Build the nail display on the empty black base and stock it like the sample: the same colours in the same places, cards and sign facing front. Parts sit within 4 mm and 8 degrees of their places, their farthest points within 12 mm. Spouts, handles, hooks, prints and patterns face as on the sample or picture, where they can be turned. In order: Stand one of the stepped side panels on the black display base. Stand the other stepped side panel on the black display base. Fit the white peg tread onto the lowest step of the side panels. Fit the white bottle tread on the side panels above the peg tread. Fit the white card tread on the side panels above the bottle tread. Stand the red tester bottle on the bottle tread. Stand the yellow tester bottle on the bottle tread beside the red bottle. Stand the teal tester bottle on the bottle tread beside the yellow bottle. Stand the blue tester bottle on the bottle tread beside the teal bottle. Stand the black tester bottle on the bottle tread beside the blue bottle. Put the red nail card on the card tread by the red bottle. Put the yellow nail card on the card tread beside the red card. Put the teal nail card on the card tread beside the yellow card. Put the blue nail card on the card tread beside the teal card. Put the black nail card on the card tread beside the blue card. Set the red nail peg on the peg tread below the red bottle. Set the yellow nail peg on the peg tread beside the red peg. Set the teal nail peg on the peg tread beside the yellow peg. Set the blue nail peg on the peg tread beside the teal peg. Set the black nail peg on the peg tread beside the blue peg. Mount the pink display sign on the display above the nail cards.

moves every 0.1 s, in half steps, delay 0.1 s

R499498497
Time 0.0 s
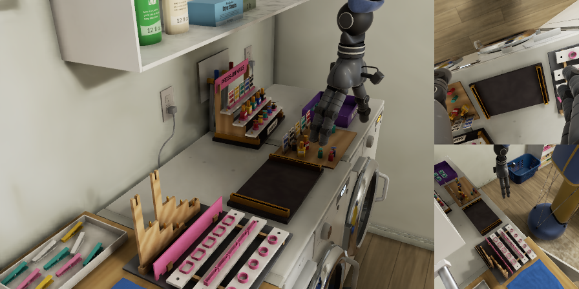C527 R577610486500600499421499439153t500408677i515590678m485590678e675484520

B500500505
B500500518
R500498496 B500500535
B500500550
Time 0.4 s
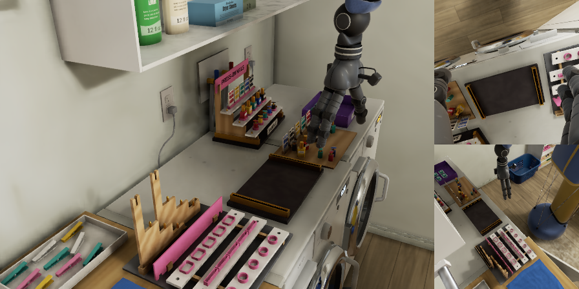C527 R571610480500600498424499435153t500408677i515590678m485590678e667484518

B500500561
B500500567
B500500568
B500500563
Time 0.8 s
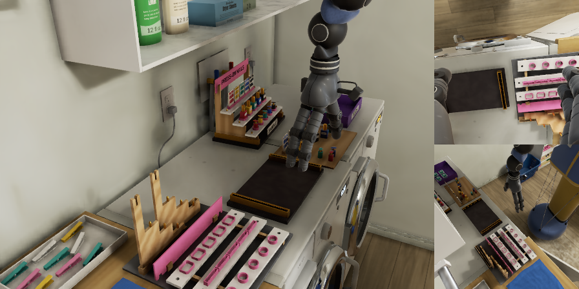C527 R553610457500600499436499423153t500408677i515590678m485590678e646484512

B500500552
B500500538
B500500521
hold
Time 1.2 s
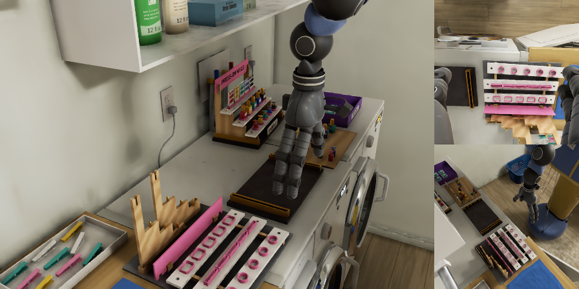C527 R542610435501600499447500415153t500408677i515590678m485590678e623484501

hold
hold
hold
hold
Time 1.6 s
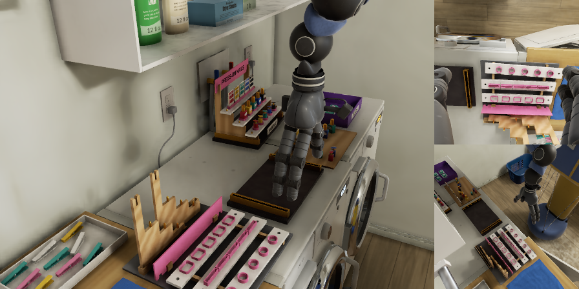C527 R542610435500600499447499415153t500408677i515590678m485590678e622484501

R501496498
R500494504500496500500t500504500i500496500m500496500
R498490516501490503500t500512500i500488500m500488500
R496486528501486503500
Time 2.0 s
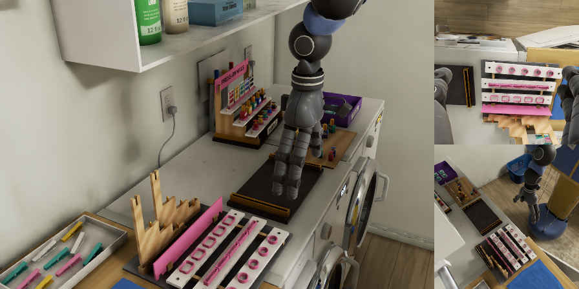C527 R542609437500600499450499413150t500413677i515585679m485585679e624483502

R489482541501480503500t500510499i500489499m500489499
R484484549502474505500t500508499i500490499m500490499
R474488554502472505500t500507500i500489500m500489500e517490511
R467492554502472505500t500506500i500488500m500488500e511494506
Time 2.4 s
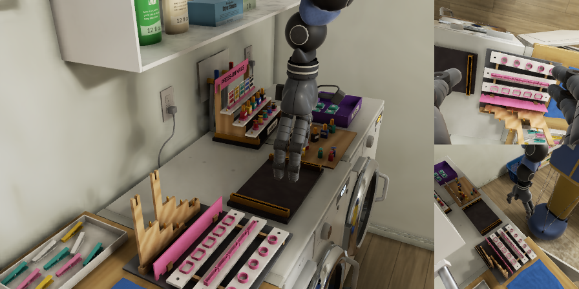C527 R539607446497600500464499407126t500424676i515572678m485572678e627482504

R460500551502470505500t500506500i500487500m500487500e502502505
R456508545500470504500t500507500i500488500m500488500e494510504
R451514540500470504500t500508500i500488500m500488500e489516502
R448518536502470507500t500508500i500488500m500488500e485520501
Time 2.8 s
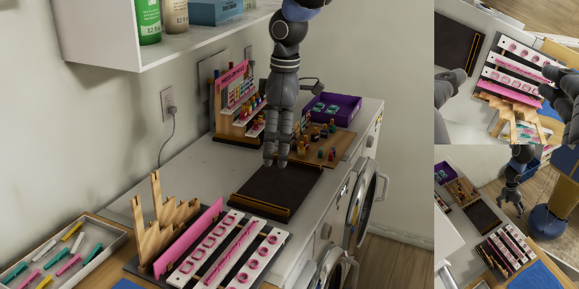C527 R530607458495600499485498401104t500432677i515558678m485558678e628481505

R448522530502470507500t500509500i500488500m500488500e482522498
R447524527500472506500t500509500i500488500m500488500e478526496
R447528523500472506500t500510500i500488500m500488500e474530495
R446532520500470506500t500510500i500488500m500488500e470532493
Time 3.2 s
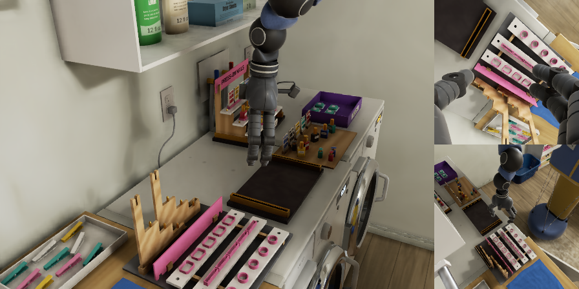C527 R517614465491599496510497401076t500444677i515542678m485542678e623486504

R445532516500470506500t500510500i500488500m500488500e469534493
R445532516497470508500t500512500i500495500m500495500e469550503
R445534512497470508500t500512500i500495500m500495500e469562510
R446536512498470506500t500512500i500496500m500496500e466560500
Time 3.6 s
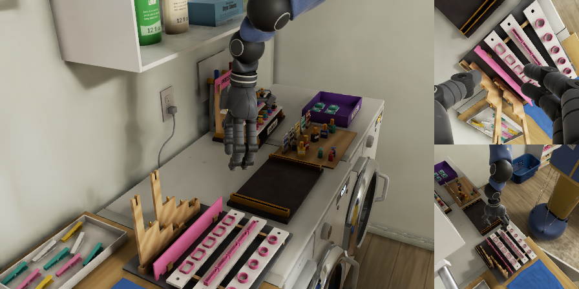C527 R505621469488599492532496405053t500457677i515533678m485533678e617495503

R445536510498470506500t500512500e462550486
R446536508498472506500t500505499i500495499m500495499e464556489
R447534506498472506500t500503500i500499500m500499500e464566493
R447538506498470506500t500505499i500496499m500496499
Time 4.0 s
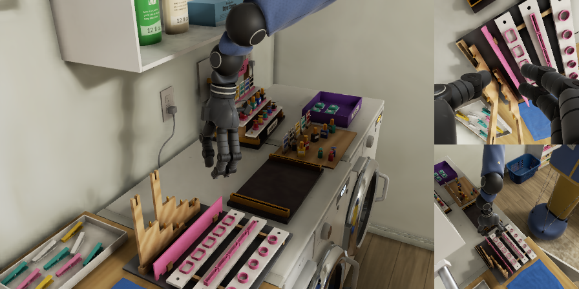C527 R493629472487598487552496415039t500467676i515528678m485528678e610506501

R445540505498470506500t500513497i500492498m500492498
R445538503496470505500t500502500i500499500m500499500e458570476
R448538502496472505500i500504501m500504501e457576473
R447540504496472505500e456578464
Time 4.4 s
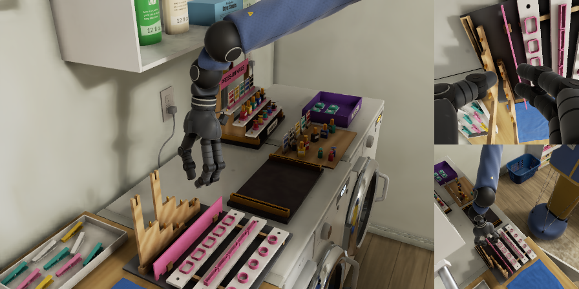C527 R483637473488598482568495427028t500474675i515524677m485524677e603515497

R450538503496472505500i500504501m500504501e453576453
R455534501497476503500e455570447
R468528499499482504500e465556455
R480526497501488503500
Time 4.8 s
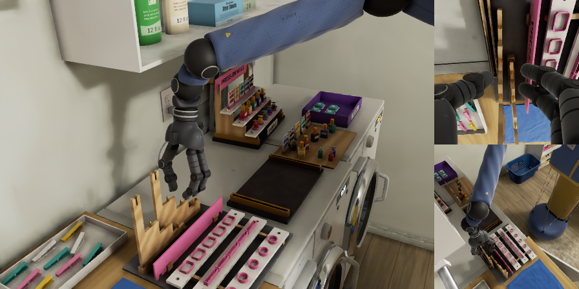C527 R473645474490597476581494441037t500470676i515529678m485529678e594528488

R490528498
R498528499
R501522498499500502500e491542495
R503514497e493536495
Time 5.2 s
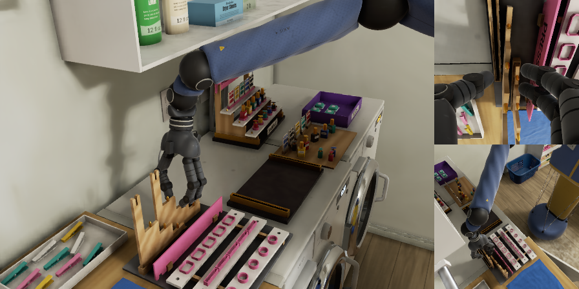C527 R470652474489596476583495444037t500470676i515529678m485529678e591536485

Re493528491
hold
hold
hold
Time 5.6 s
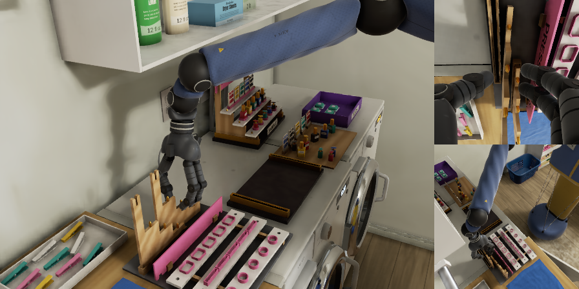C527 R470653474489596476583495444037t500470676i515529678m485529678e591538485

R501498496
hold
R503502497t500504500i500495500m500495500
R503508499
R503516499t500504500i500495500m500495500
R501520496t500504500i500495500m500495500
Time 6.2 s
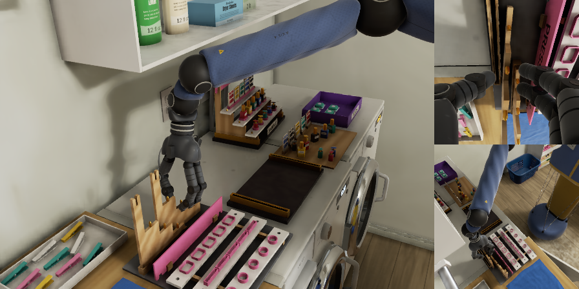C527 R471655474489596476583495444029t500473676i515525678m485525678e591540485

R501520496t500504500i500496500m500496500
R501516496t500505499i500496499m500496499
R503512497t500502500i500497500m500497500
R503506497t500504500i500495500m500495500
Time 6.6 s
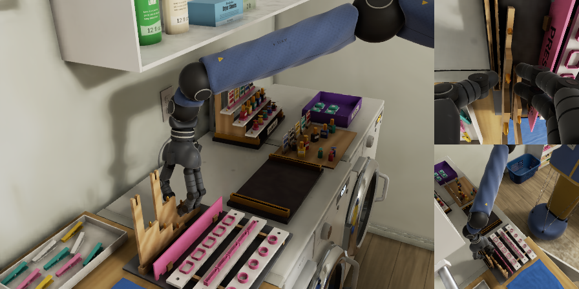C527 R471659474489596476583495444020t500478676i515521678m485521678e590542485

Rt500503501
R501500498t500504501i500495500m500495500
Rt500504500i500495500m500495500
R503502497t500505500i500495500m500495500
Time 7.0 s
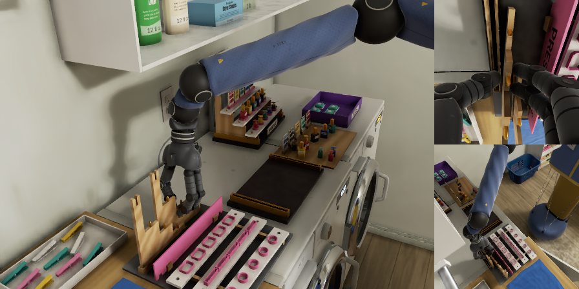C527 R470660474489596476583495444012t500481677i515516678m485516678e590543485

R503500497t500505500i500495500m500495500
Rt500505500i500495500m500495500
Rt500502499i500498499m500498499
Rt500511495i500492496m500492496
Rt500519490i500486493m500486493
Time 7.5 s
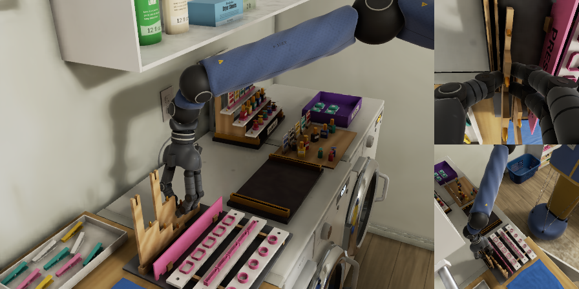C527 R471660474489596476583495444005t500485677i515512679m485512679e590543485

Rt500523488i500482492m500482492
Ri500483492m500483492
R502494494
R503494492m500483492
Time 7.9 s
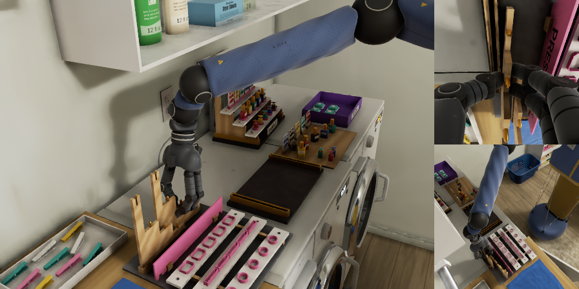C527 R471660474489596476583495444002t500487676i515511677m485511677e590543485

hold
hold
R503496499
R503490497
R503482497
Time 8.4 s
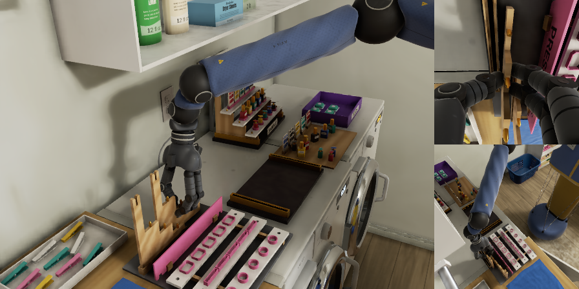C527 R471660474489596476583495444002t500487676i515511677m485511677e591542485

R501468496
R503458499499502502500
R509462505499504502500
R519476513500508500500
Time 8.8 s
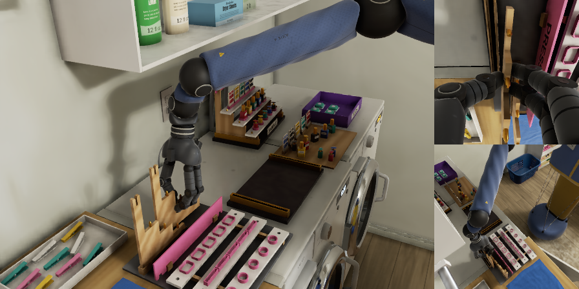C527 R471653474488596476582496444002t500487676i515511677m485511677e593537488

R537484526499518497500
R559482543498528499500
R578480561500536500500e574470606
R591480570500542500500e585472610
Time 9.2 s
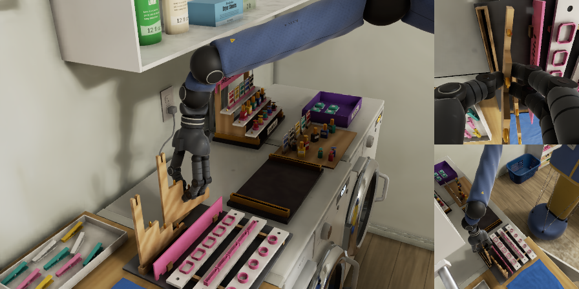C527 R478651480486596477575495434002t500487676i515511677m485511677e600534499

R599482573500546500500e592482609
R600484575498548499500
R600490577498546499500
R597490578498546499500
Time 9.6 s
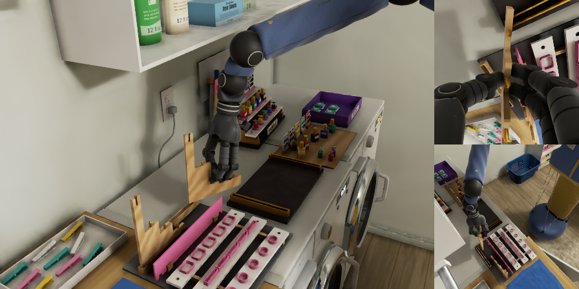C527 R500647498478596484546496411002t500487676i515511677m485511677e627528529

R600492577499548497500e596504576
R600494575499548497500e593502566
R600498577501548498500e591504559
R600502577501548498500e593510555
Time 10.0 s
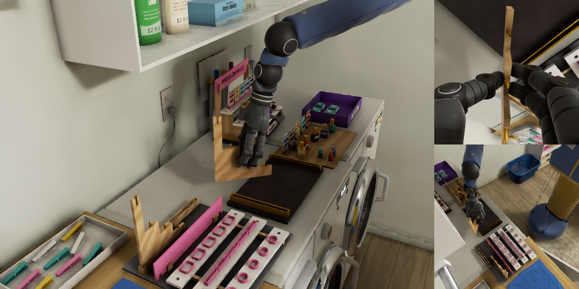C527 R521646515474596492512495401002t500487676i515511677m485511677e648528544

R600504577500548500500e592514551
R598506576500548500500e592516546
R596508576501546498500e584514537
R593510571501544498500e578514531
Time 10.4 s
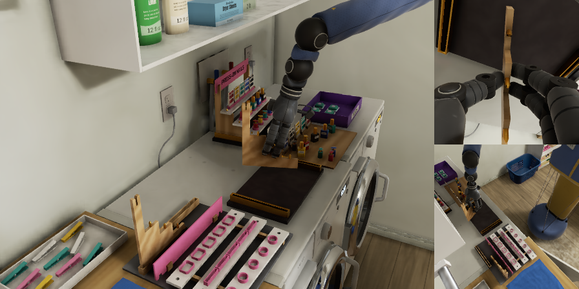C527 R542648532473596501476495403002t500487676i515511677m485511677e669530554

R579510559501538498500e565518526
R560506546500530500500e551512519
R536504528500520500500e526510510
R519502511501510498500
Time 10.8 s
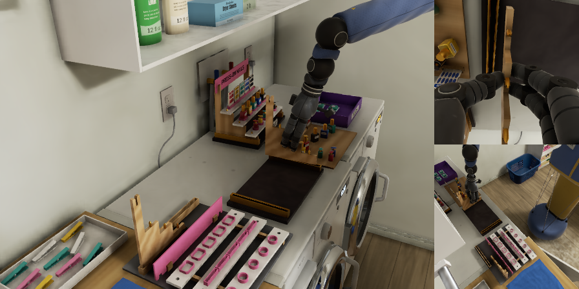C527 R558651545474596508452494412002t500487676i515511677m485511677e681532558

R506496502
hold
hold
hold
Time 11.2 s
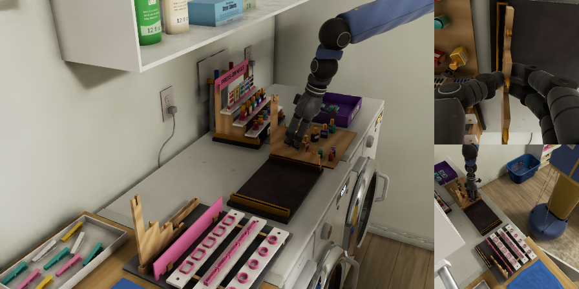C527 R559651546475596509450495414002t500487676i515511677m485511677e681532558

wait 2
R499494497
hold
R499496497
hold
